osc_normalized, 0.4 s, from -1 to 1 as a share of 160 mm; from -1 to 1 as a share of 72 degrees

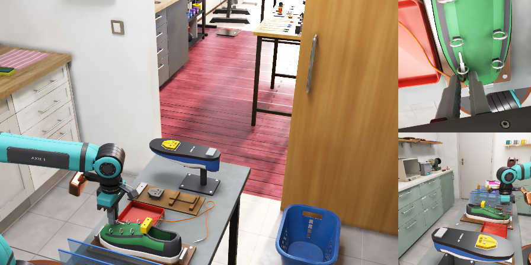R 376 201 936, -5 -3 -100, 25 -97 2, 12. Camera 1139 -560 1851, -44 75 -50, 86 50 0

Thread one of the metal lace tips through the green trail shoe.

[0.056, 0.010, 0.094, 0.028, -0.076, -0.046, 0.78]
